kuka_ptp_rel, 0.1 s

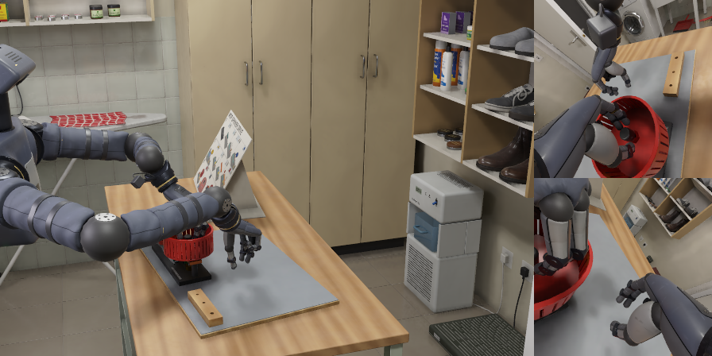R joints 83 46 -87 88 87 -50 -3, 618 -169 80, 0 0 -100, 71 71 0, 30, tips 15 24 124, 24 69 125, 6 70 125, -10 40 66, -21 39 60. L joints 78 15 -79 106 50 -80 59, 496 -78 118, 0 0 -100, -87 50 0, 28, tips 15 -25 124, 24 -68 125, 6 -68 125, -10 -41 65, -22 -40 58. Torso joints 683. Base. Camera 399 -1708 828, 18 93 -32, 98 -19 -1

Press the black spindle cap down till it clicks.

R: GRIP(30.3)
L: PTP_REL {A1 0.42, A2 -0.12, A3 0.39, A4 -0.04, A5 0.51, A6 -0.39, A7 -0.12}
